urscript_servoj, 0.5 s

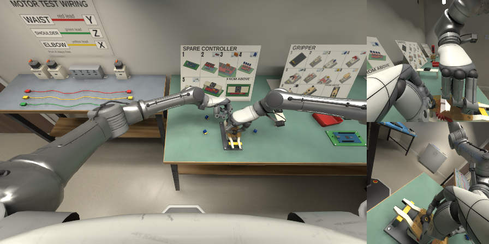R joints 50 70 -74 114 106 -42 -58, 499 -242 917, 0 4 -100, -7 100 4, 7, tips 17 34 122, 20 67 123, 6 47 77, -11 44 69. L joints 55 13 -65 74 101 -33 -13, 569 -224 930, -39 -52 -76, -48 82 -31, 0, tips 23 -48 87, 18 -53 135, 7 -47 80, -11 -43 71. Torso joints 843. Base. Head 0 55. Camera 126 0 1530, 57 0 -82, 0 -100 0
servoj([0.8796, 1.2219, -1.2865, 1.9866, 1.8544, -0.7393, -1.0085]) # right
rq_move(237) # right
set_thumb([0.017, 0.034, 0.122]) # right
set_index([0.020, 0.067, 0.123]) # right
set_middle([0.006, 0.047, 0.077]) # right
set_ring([-0.011, 0.044, 0.069]) # right
servoj([0.9677, 0.2268, -1.1321, 1.2920, 1.7605, -0.5702, -0.2353]) # left
rq_move(255) # left
set_thumb([0.023, -0.048, 0.087]) # left
set_index([0.018, -0.053, 0.135]) # left
set_middle([0.007, -0.047, 0.080]) # left
set_ring([-0.011, -0.043, 0.071]) # left
set_torso([0.843])
set_base([0.000, 0.000, 0.0000])
set_head([0.0009, 0.9591])

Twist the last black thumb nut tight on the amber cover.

servoj([0.7841, 1.2953, -1.3508, 2.1396, 1.2755, -0.4685, -0.2372]) # right
rq_move(255) # right
set_thumb([0.020, 0.059, 0.111]) # right
set_index([0.023, 0.044, 0.110]) # right
set_middle([0.007, 0.047, 0.072]) # right
set_ring([-0.011, 0.045, 0.064]) # right
servoj([0.9663, 0.2181, -1.1351, 1.2729, 1.7589, -0.5726, -0.2429]) # left
set_thumb([0.023, -0.047, 0.087]) # left
set_index([0.015, -0.064, 0.137]) # left
set_base([0.000, 0.000, 0.0004])
set_head([0.0030, 0.9593])
